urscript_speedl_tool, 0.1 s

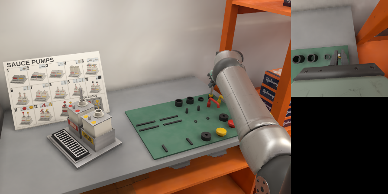R 339 573 1165, -21 82 53, 93 0 37, 8. Camera 1458, 0 48 88, 100 1 0

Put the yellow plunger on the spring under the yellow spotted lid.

speedl(in_tool([0.039, 0.001, -0.056, 0.00, 0.00, 0.00]), a=5)
rq_move(254)
